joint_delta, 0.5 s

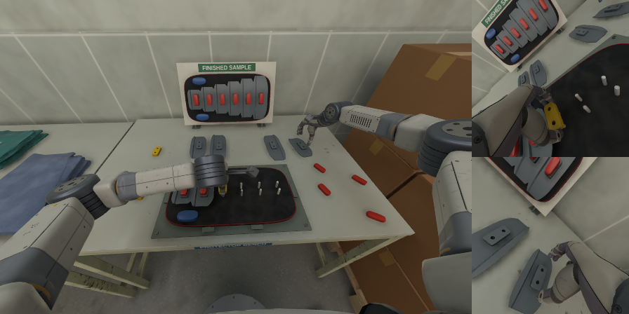R joints 95 44 -116 56 105 -37 1, 738 -391 64, 0 0 -100, 99 14 0, 72, tips 15 3 125, 23 91 125, 7 91 125, -10 40 66, -21 39 59. L joints 66 25 -78 120 34 -100 82, 478 18 68, 0 0 -100, -100 3 0, 55, tips 15 -12 124, 24 -81 125, 6 -81 125, -10 -43 56, -22 -42 51. Torso joints 623. Base. Head -4 44. Camera 132 -6 539, 72 -5 -69, -7 -100 0

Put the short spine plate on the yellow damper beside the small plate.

R500500500500500500500501t500500500i500500500m500501501r500500500l500500500 L494502495498492506501485t501485498i499507500m500508499r500500500l500500500 B500500500 E501500
